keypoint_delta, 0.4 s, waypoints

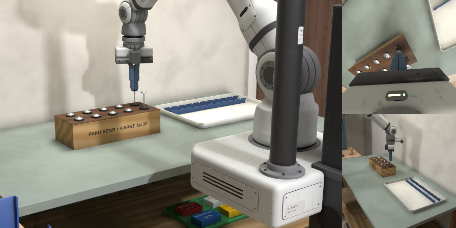R -112 370 1710, 0 100 2, 99 0 16, 0. Base. Camera 506, 0 26 97, 100 0 0

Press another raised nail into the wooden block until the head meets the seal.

R498532502498500495508500496 B500500500
